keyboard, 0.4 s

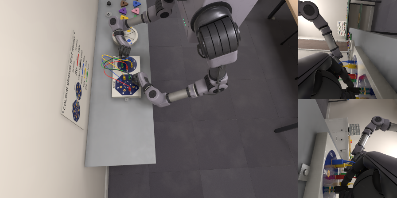R -121 950 670, -26 61 -74, 83 -26 -50, 0, tips 16 36 124, 21 58 125, 5 45 63, -12 43 57, -28 40 52. L -39 950 514, -74 62 27, -14 26 -96, 0, tips 15 -36 125, 21 -58 125, 5 -45 64, -12 -43 57, -28 -40 51. Base. Camera 1812, 5 92 38, 100 -6 0

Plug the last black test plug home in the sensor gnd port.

R> f1 index 0 -1 -1 L> f1 x1 thumb 1 -3 -2 index 0 3 -2 middle 0 0 -1
